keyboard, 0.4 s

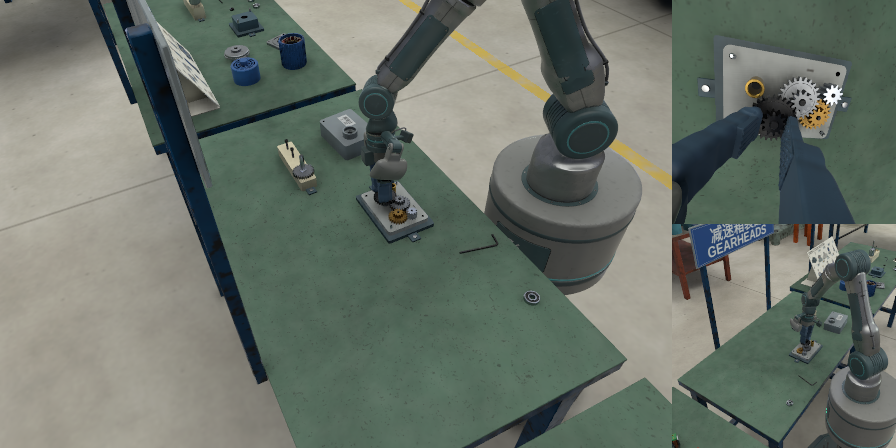R 62 833 900, 4 99 -15, 29 -16 -94, 26. Base. Camera 1717, -5 72 70, 100 6 0

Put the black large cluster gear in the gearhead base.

> a1 r2 z15
